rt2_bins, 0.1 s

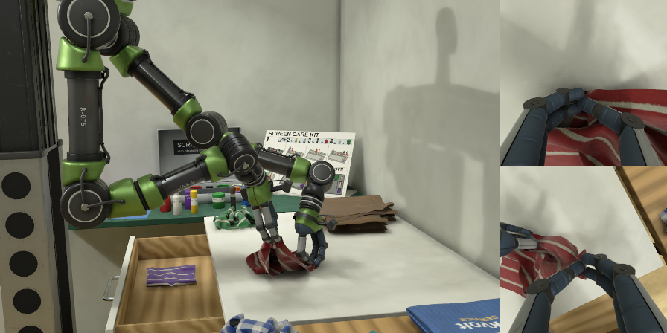R 469 -139 935, 26 -7 -96, -41 -91 -4, 0, tips 0 -8 145, 12 6 147, -12 5 146. L 595 -20 816, 7 -4 -100, -77 -63 -3, 0, tips 0 2 136, 12 -8 141, -12 -8 141. Base. Camera 246 -1391 1326, 13 98 -17, 99 -14 -2

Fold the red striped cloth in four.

0 128 128 128 128 128 128 254 128 128 128 128 128 128 128 128 128 128 128 128 128 128 128 255 128 130 130 128 126 129 128 127 129 128 128 128
